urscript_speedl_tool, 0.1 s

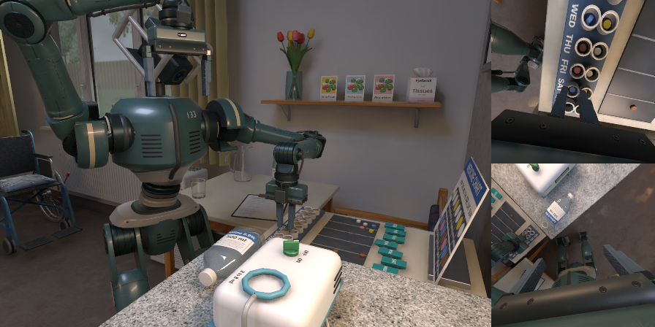R -138 2 693, 0 100 0, -83 0 -56, 110. L 115 380 864, 0 100 0, 86 0 -51, 22. Base. Camera 1287, 0 23 97, 100 0 0

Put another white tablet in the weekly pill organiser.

speedl(in_tool([0.000, 0.000, 0.000, 0.00, 0.00, 0.00]), a=5) # right
rq_move(0) # right
speedl(in_tool([0.104, 0.075, -0.024, -0.01, 0.00, -0.17]), a=5) # left
rq_move(205) # left
set_base([0.000, 0.000, 0.00])
